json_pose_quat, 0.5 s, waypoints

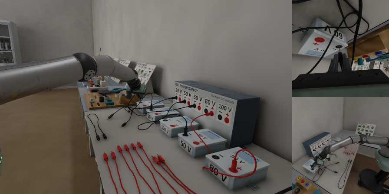R 824 413 94, 56 46 -68, -61 79 3, 13. Base. Camera 236 -508 375, 55 80 -25, 83 -56 3
{"arm": {"position": [0.824, 0.413, 0.094], "rotation": [0.371, -0.292, 0.870, 0.143], "gripper": 0.013}, "base": [0.000, 0.000, 0.000]}

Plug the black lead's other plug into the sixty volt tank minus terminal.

{"arm": {"position": [0.828, 0.413, 0.091], "gripper": 0.000}}
